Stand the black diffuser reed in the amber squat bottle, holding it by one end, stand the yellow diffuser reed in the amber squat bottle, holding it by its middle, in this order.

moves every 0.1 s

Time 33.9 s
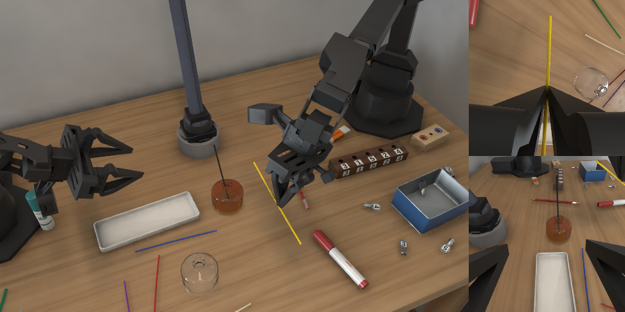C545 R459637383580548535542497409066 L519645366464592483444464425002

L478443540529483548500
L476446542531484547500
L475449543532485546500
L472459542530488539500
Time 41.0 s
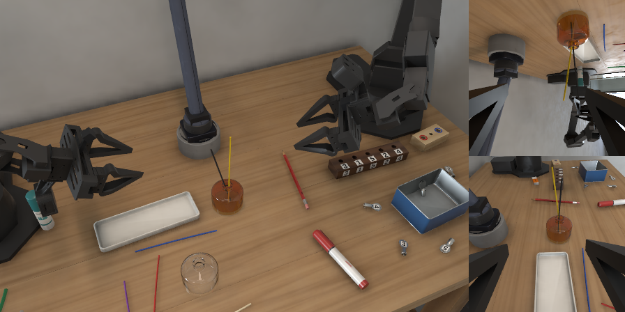C545 R459637383580548536542497409066 L530638401415550514481495402066

hold
L500491502
hold
hold
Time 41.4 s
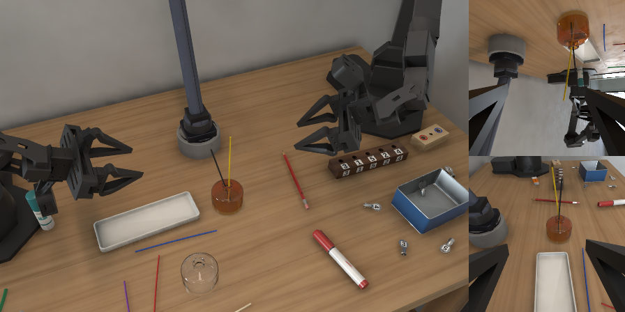C545 R459637383580548536542497409066 L530638401415550514481495402066

hold
hold
hold
hold
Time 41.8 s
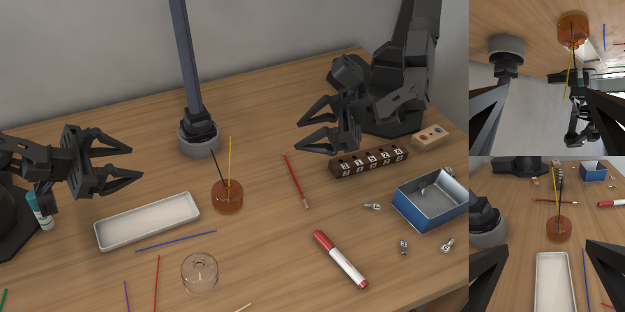C545 R459637383580548536542497409066 L530638401415550514481495402066

done
